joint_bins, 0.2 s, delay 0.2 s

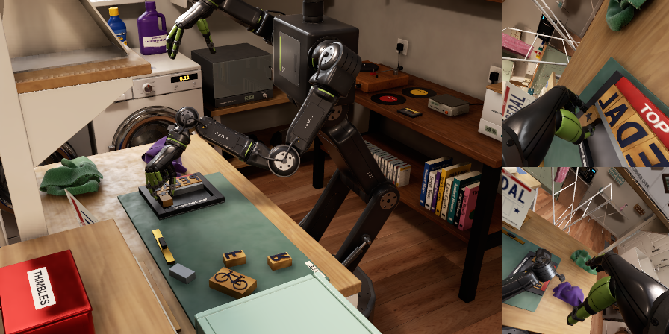R joints 120 9 -79 95 -96 101 -95, 424 52 398, 0 0 -100, 100 0 0, 96, tips 15 -12 123, 21 106 124, 4 106 125, -13 107 122, -28 104 102. L joints 36 12 -30 91 -8 -93 25, 572 202 44, -3 33 -94, -99 -14 -1, 14, tips 15 -27 124, 15 -67 125, 7 -45 63, -10 -43 56, -22 -42 51. Torso joints 457. Base. Camera 790 1551 788, -30 -84 -44, -94 34 -2

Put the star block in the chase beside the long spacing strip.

128 128 128 128 128 128 128 255 128 128 128 128 128 128 128 128 128 128 128 128 128 128 128 129 129 125 126 130 129 131 0 128 128 128 128 128 128 128 128 128 128 128 128 128 128 128 129 128 128 128
